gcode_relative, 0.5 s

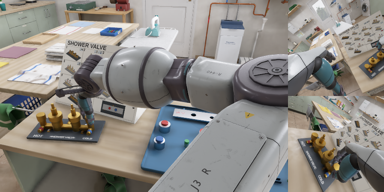R 750 3 72, 1 -1 -100, 80 60 0, 21, tips 21 37 153, 34 78 154, 8 78 153. L 673 349 314, 0 0 -100, -100 0 0, 119, tips 21 14 152, 30 -130 154, 6 -130 154. Camera 165 -341 547, 84 19 -51, 22 -98 -1

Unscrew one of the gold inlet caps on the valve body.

T1 G91 G1 X0.6 Y-0.2 Z0.2 A-0.4 B-0.1 C0.7 S7.9
T1 M100 (thumb) -2.6 -26.5 8.7
T1 M100 (index) 2.6 14.2 4.4
T1 M100 (middle) 0.4 10.6 4.1
T2 G91 G1 X0.0 Y-0.1 Z0.0
